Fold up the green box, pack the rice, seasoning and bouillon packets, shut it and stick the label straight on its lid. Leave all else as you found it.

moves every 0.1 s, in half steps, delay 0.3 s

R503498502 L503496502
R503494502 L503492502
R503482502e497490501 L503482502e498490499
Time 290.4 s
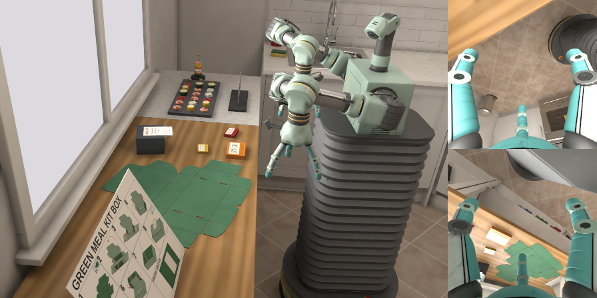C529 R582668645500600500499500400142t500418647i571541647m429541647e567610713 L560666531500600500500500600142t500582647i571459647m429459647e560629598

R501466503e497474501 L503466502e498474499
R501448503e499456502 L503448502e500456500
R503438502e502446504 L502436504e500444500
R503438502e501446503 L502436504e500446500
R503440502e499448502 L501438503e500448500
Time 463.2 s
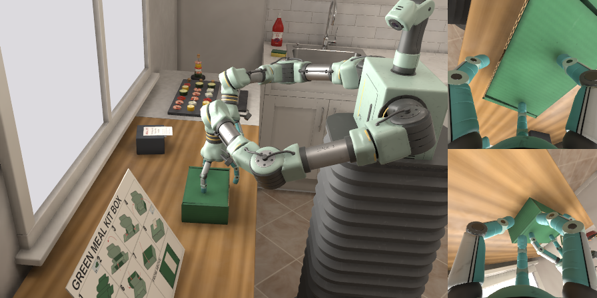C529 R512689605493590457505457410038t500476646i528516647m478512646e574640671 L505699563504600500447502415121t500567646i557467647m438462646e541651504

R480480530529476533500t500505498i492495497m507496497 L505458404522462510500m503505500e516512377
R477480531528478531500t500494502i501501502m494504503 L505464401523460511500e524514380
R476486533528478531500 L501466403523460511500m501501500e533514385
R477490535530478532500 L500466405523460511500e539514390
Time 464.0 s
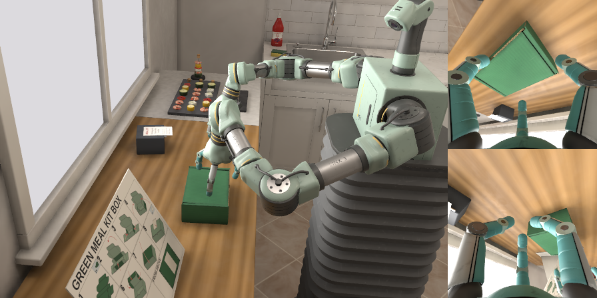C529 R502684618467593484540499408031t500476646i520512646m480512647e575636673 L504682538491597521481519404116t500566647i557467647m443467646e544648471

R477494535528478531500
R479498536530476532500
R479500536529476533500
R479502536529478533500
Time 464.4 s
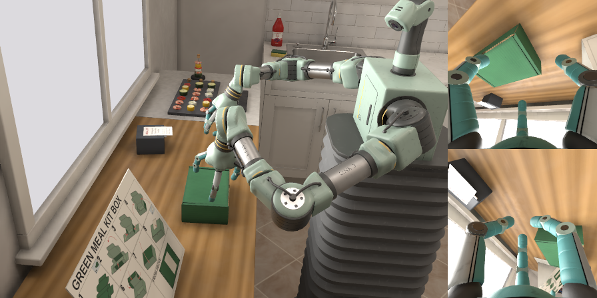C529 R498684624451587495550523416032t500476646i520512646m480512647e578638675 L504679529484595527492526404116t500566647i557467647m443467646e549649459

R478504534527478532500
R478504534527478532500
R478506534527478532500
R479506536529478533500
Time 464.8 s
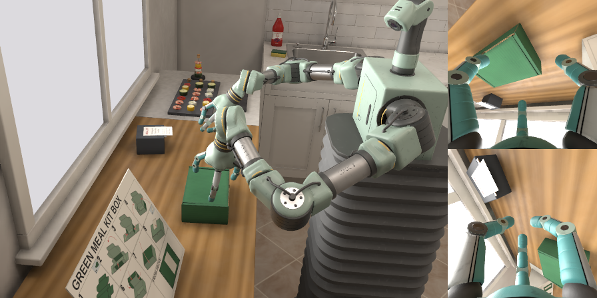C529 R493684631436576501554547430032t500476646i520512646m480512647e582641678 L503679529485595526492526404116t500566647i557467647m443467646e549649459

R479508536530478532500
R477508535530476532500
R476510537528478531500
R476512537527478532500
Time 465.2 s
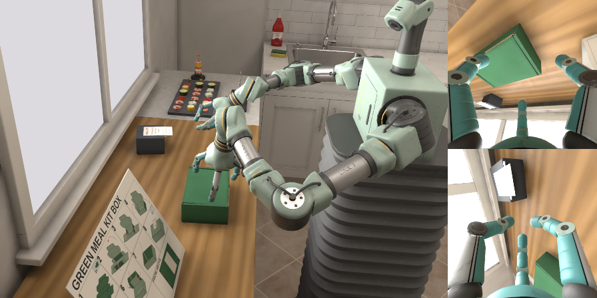C529 R488685637422562504552567447032t500476646i520512646m480512647e588645680 L504679529485595526492526404116t500566647i557467647m443467646e549649459

R476516537527478532500
R476516537529476533500
R476516537529476533500
R477516535529478533500
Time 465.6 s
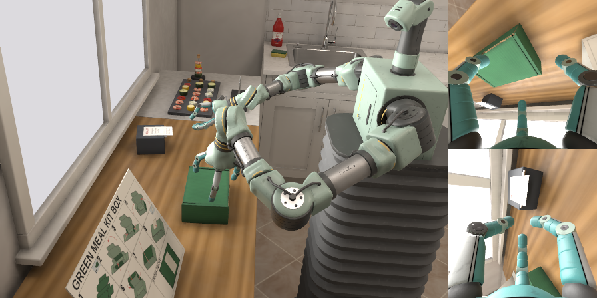C529 R484687644412547502544584467032t500476646i520512646m480512647e593648682 L504679529485595526492526404116t500566647i557467647m443467646e549649459

R477516535529478533500
R477518528526480531500
R479522520519486527500
R480526507509492524500
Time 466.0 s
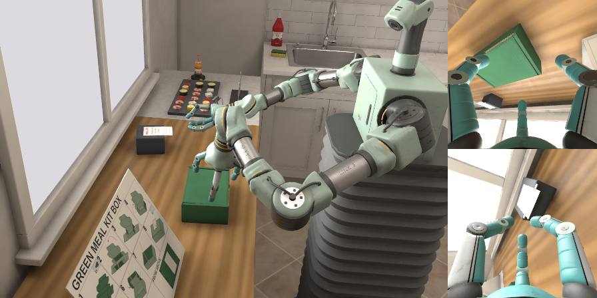C529 R479690650404529496529595488032t500476646i520512646m480512647e597653682 L504679529485595526492526404116t500566647i557467647m443467646e549649459

R481528501504496521500
R481530501502498520500
R491526504
R500518504
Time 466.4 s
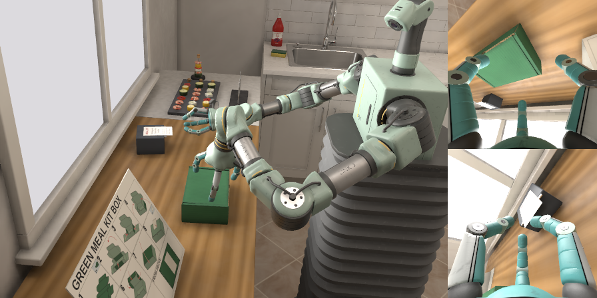C529 R474693654402514489514599500032t500476646i520512646m480512647e600666675 L504679529485595526492525404116t500566647i557467647m443467646e549649459

hold
hold
hold
R501494498
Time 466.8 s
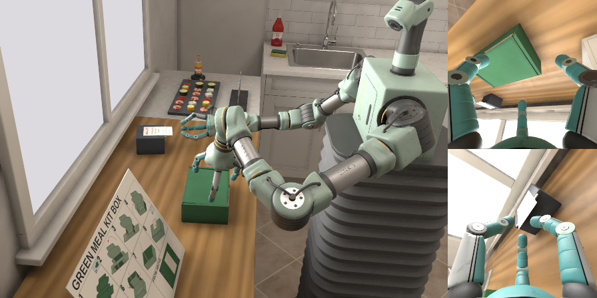C529 R473698654401508489508600501032t500476646i520512646m480512647e601682661 L503679529485595526492526404116t500566647i557467647m443467646e549649459

hold
hold
R501492498
hold
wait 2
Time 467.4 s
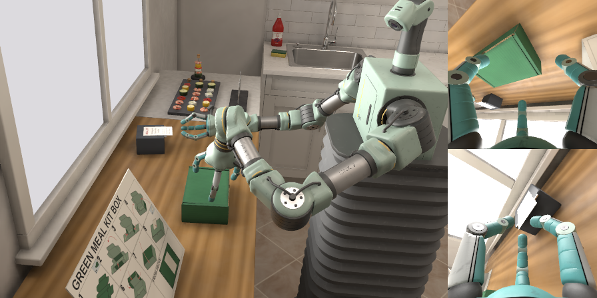C529 R473698654401508489508600501032t500476646i520512646m480512647e601683660 L503679529485595526492525404116t500566647i557467647m443467646e549649459

R478508501500500507500 Lt500498500i499501500m502502500
R457524503499498513500 Lt500489500i492505500m510506500
R439536494496498514500 Lt500489500i491506500m511506500
R433526488 Lt500491500i491506500m511506500
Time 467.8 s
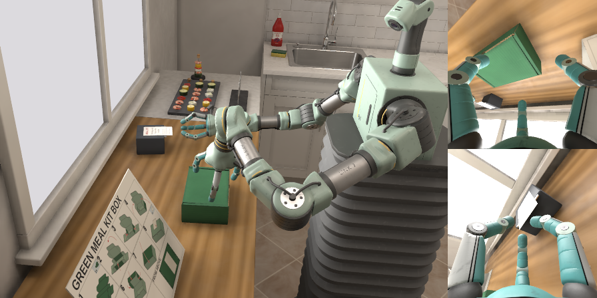C529 R472698654401508489507600501032t500476646i520512646m480512647e601682661 L504679529485595526492526404116t500566647i557467647m443467646e549649459

R442508485500500504500 Lt500495500i490506500m511506500
R466498491 Lt500496500i490506500m511506500
Lt500495500i490506500m510506500
Lt500493500i490506500m510506500
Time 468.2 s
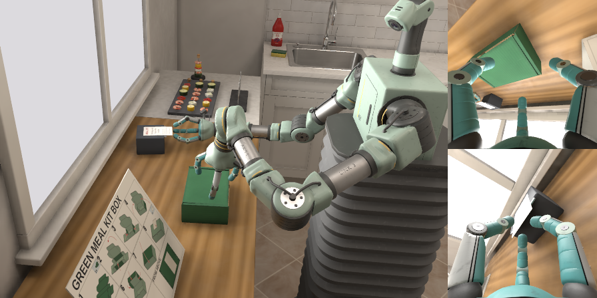C529 R463702655401500488501600499032t500476646i520512646m480512647e588687642 L503679529485595526492525404094t500555647i548472647m453473646e549649459

L504496500t500490500i489506500m510506500
Lt500488500i489506500m510506500
Lt500488500i489506500m510506500
Lt500488500i489506500m510506500
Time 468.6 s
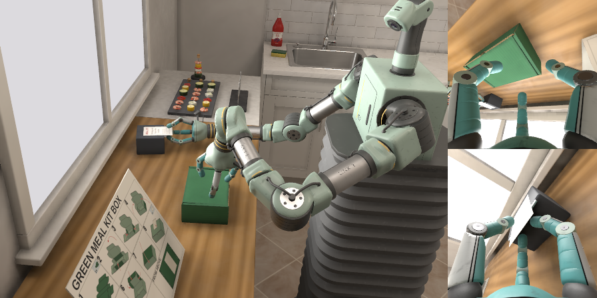C529 R458703654401500488500600500032t500476646i520512646m480512647e582685639 L504679529484595526492526404072t500549647i537479647m465480647e549649459

R504496500 L502498501t500488500i489506500m510506500
R506496501 Lt500488500i488507500m511506500
Lt500488500i494503499m505503500
Lt500488500i494503499m505503500
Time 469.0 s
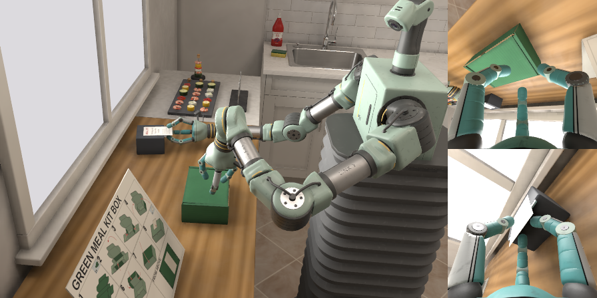C529 R458703654401500488500600500032t500476646i520512646m480512647e582685639 L503679529485595526492526404044t500535647i524486647m477486647e549649459

Lt500497499i494503498m505503498
Lt500491495i484509492m516509492
Rt500504500i497498500m504497500 Lt500497499i498502499m503502499
Rt500505500 Lt500490497i492505495m509505495
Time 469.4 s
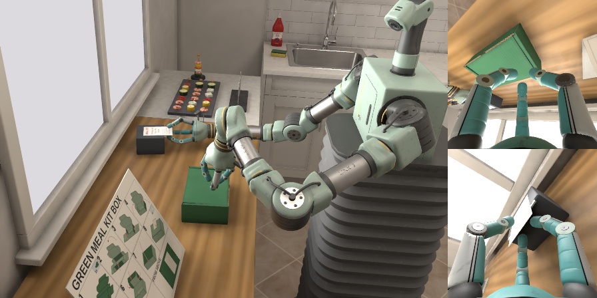C529 R459703654401500488500600500032t500476646i520512646m480512647e582685639 L504679529484595526492526404020t500520647i515491647m485491647e549649459

Rt500505500i497498500m505497500 Lt500486493i486508489m515508489
Rt500505500i496498500m505497500 Lt500503502i503498502m497498502
Rt500505500m505497500 Lt500505502i502498502m498498502
Rt500505500i496498500m505497499 Lt500504503i506495504m494495504
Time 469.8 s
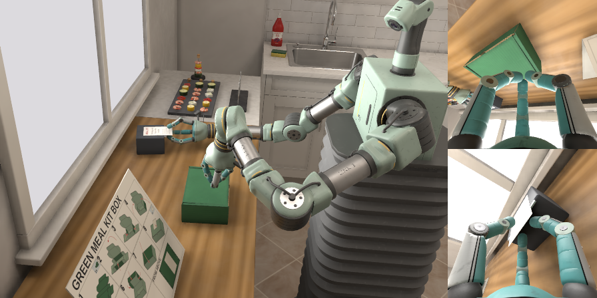C529 R459703654401500488500600500026t500479647i519511646m482510647e582685639 L503679529485595526492526404003t500513644i507496644m493496644e549649459

Rt500505500i496498500m505497499 Lt500499500i499499500m500499500
Rt500505500i496498500m505497500 Lt500494497i493503496m507503496
Rt500505500i496498500 Lt500501501i502499501m497499501
Rt500500499i496497500m504498500
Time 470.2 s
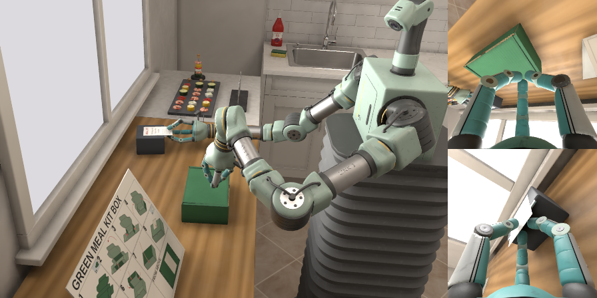C529 R459703654401500488500600500015t500485647i515509646m487507647e582685639 L504679529485595526492526404006t500514645i509496645m492496645e549649459

Rt500499500i496497500m505497500 Li505497503m495497503
Ri496497500
Ri496498500
Ri495498500
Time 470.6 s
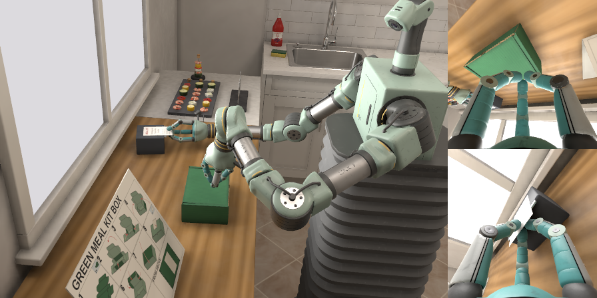C529 R459703654401500488500600500006t500489647i511506646m492505647e582685639 L504679529485595526492526404007t500513646i509495645m490495645e549649459

Rt500504498i496498498m505498497
Rt500508496i492496494m510495494
Rt500511494i487493491m515492490
Rt500511495i487493491m516492490
